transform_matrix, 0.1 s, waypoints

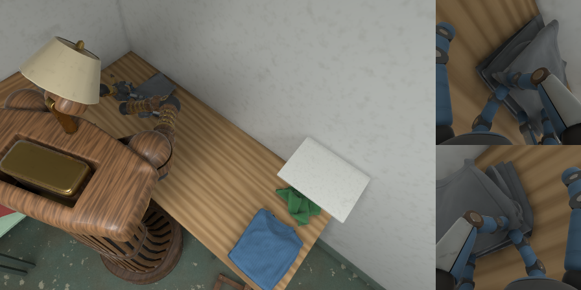R 718 149 871, 68 -24 -70, -71 3 -70, 2, tips 0 -12 175, 115 0 177, 1 10 172, -116 0 177. L 787 347 872, 68 -24 -69, 71 -3 71, 0, tips 0 9 175, 115 0 177, -2 -11 172, -116 0 177. Base. Camera -306 -572 2520, 48 12 -87, 34 -94 6
right matrix: -0.185 -0.711 0.678 0.718 -0.972 0.028 -0.235 0.149 0.148 -0.703 -0.696 0.871; gripper: 0.002; thumb: 0.000 -0.012 0.175; index: 0.115 0.000 0.177; middle: 0.001 0.010 0.172; ring: -0.116 0.000 0.177
left matrix: 0.188 0.707 0.682 0.787 0.971 -0.029 -0.237 0.347 -0.148 0.707 -0.692 0.872; gripper: 0.000; thumb: 0.000 0.009 0.175; index: 0.115 0.000 0.177; middle: -0.002 -0.011 0.172; ring: -0.116 0.000 0.177
base: 0.000 0.000 0.000

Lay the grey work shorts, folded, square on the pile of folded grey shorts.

right matrix: -0.185 -0.711 0.678 0.714 -0.972 0.028 -0.235 0.150 0.148 -0.702 -0.696 0.867; gripper: 0.000; thumb: 0.000 0.008 0.160; index: 0.116 0.000 0.177; middle: 0.000 -0.016 0.151; ring: -0.115 0.000 0.177
left matrix: 0.184 0.707 0.683 0.785 0.972 -0.027 -0.235 0.350 -0.148 0.707 -0.692 0.868; thumb: 0.000 -0.012 0.159; index: 0.116 0.000 0.177; middle: 0.000 0.016 0.152
